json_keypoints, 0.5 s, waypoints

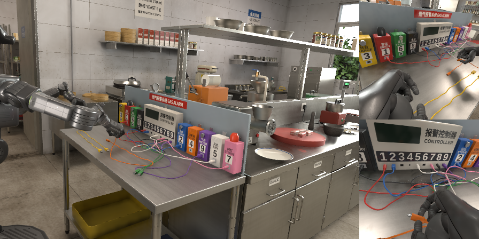R 494 -403 55, 39 27 -88, 54 -84 -2, 1, tips 18 35 106, 18 57 108, 7 45 62, -10 42 56, -22 41 51. L 580 -22 138, -47 -47 -74, -71 71 0, 10, tips 17 -29 107, 17 -65 108, 6 -43 75, -10 -40 67, -22 -39 59. Base. Camera -775 -1407 526, 88 42 -21, 44 -90 6
{"right": {"points": [447.2, -435.1, 160.6, 487.9, -394.0, 55.0, 499.4, -411.7, 54.6], "thumb": [17.7, 34.7, 105.9], "index": [18.5, 56.8, 107.6], "middle": [6.7, 45.0, 62.5], "ring": [-9.8, 41.9, 55.9], "little": [-21.7, 41.1, 51.0]}, "left": {"points": [636.7, 35.0, 226.8, 569.6, -11.3, 137.5, 590.7, -32.4, 137.6], "thumb": [17.3, -29.2, 106.5], "index": [17.5, -64.8, 107.9], "middle": [6.0, -43.5, 74.6], "ring": [-10.0, -40.1, 66.5], "little": [-21.5, -38.9, 59.3]}, "base": [0.0, 0.0, 0.000]}

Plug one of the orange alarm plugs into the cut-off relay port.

{"right": {"points": [440.3, -527.0, 162.2, 492.4, -514.5, 54.4, 493.0, -534.5, 54.2], "thumb": [18.7, 44.7, 100.9], "index": [20.0, 47.8, 102.6], "middle": [6.7, 45.1, 62.5], "ring": [-10.5, 43.1, 55.6], "little": [-21.5, 41.7, 50.4]}, "left": {"points": [636.6, 34.8, 226.8, 569.6, -11.3, 137.4, 590.7, -32.5, 137.5], "thumb": [16.7, -29.7, 106.0], "index": [17.4, -65.0, 107.6], "ring": [-10.0, -40.2, 66.8], "little": [-21.3, -38.9, 59.3]}, "base": [0.0, -0.1, 0.000]}
